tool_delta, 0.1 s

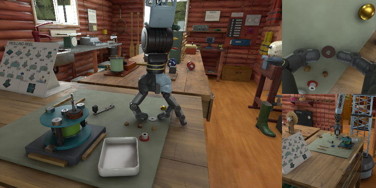R 48 305 552, 0 100 0, 100 0 8, 33, tips 0 -31 158, 30 106 170, 0 26 160, -30 106 170. Camera 1223, 0 35 93, 100 -1 0

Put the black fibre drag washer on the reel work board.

R501500479500500500496t500503500i500518487m500499500r500518487
